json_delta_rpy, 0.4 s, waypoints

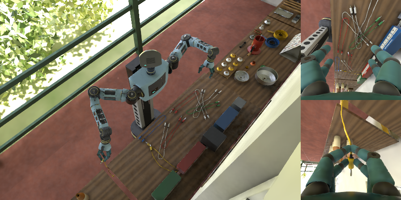R 210 -669 1065, 32 -54 -78, 86 51 0, 0, tips 19 -4 131, 19 5 132, -19 12 131, -19 -12 131. L 298 411 1136, 4 -25 -97, 98 17 0, 88, tips 19 52 131, 19 -52 131, -19 -52 131, -19 52 131. Base. Camera 824 -714 2594, -40 35 -85, 71 70 -5

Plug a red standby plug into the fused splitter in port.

{"right": {"position": {"x": 4.0, "y": -24.6, "z": 129.4}, "rotation": {"roll": -14.2, "pitch": -8.4, "yaw": 0.2}, "thumb": {"thumb_x": 0.0, "thumb_y": 22.5, "thumb_z": -13.4}, "index": {"index_x": 0.0, "index_y": -33.3, "index_z": -23.4}, "middle": {"middle_x": 0.0, "middle_y": -31.5, "middle_z": -18.9}, "ring": {"ring_x": 0.0, "ring_y": 30.9, "ring_z": -18.8}}, "left": {"position": {"x": 0.1, "y": -0.1, "z": -0.1}, "rotation": {"roll": 0.0, "pitch": 0.1, "yaw": 0.0}, "thumb": {"thumb_x": 0.0, "thumb_y": 0.2, "thumb_z": 0.0}, "index": {"index_x": 0.0, "index_y": -0.4, "index_z": -0.1}, "middle": {"middle_x": 0.0, "middle_y": -0.4, "middle_z": -0.1}, "ring": {"ring_x": 0.0, "ring_y": 0.6, "ring_z": -0.1}}, "base": {"forward": 0.0, "left": 0.2, "turn_left": 0.0}}
